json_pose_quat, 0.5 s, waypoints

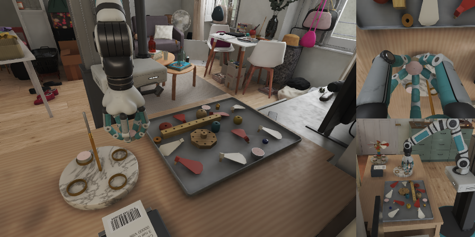R 530 -134 89, -1 0 -100, 51 -86 -1, 30, tips 0 -30 146, 24 -8 147, 11 16 147, -12 16 146, -24 -7 147. Base. Camera 959 -258 431, -68 47 -56, 55 83 3
{"arm": {"position": [0.530, -0.134, 0.089], "rotation": [0.003, -0.965, -0.263, 0.002], "gripper": 0.030, "thumb": [0.000, -0.030, 0.146], "index": [0.024, -0.008, 0.147], "middle": [0.011, 0.016, 0.147], "ring": [-0.012, 0.016, 0.146], "little": [-0.024, -0.007, 0.147]}, "base": [0.000, 0.000, 0.000]}

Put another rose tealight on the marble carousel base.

{"arm": {"position": [0.534, -0.173, 0.059], "rotation": [0.001, -0.979, -0.205, 0.001], "gripper": 0.016, "thumb": [0.000, -0.023, 0.144], "index": [0.009, -0.003, 0.140], "middle": [0.005, 0.006, 0.140], "ring": [-0.005, 0.007, 0.140], "little": [-0.011, -0.003, 0.141]}}
